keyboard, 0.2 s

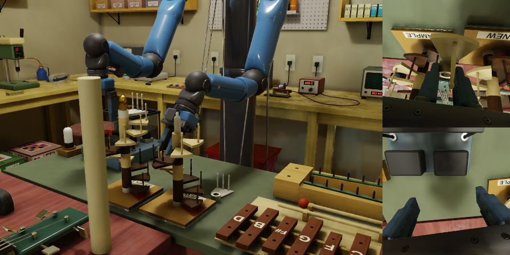R -295 275 1151, 0 100 0, 87 0 -49, 94. L -73 338 981, -41 80 -43, 72 0 -69, 25. Camera 461, 0 26 96, 100 0 0

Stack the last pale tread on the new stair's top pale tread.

L> d7 r40 s15 e7 x6
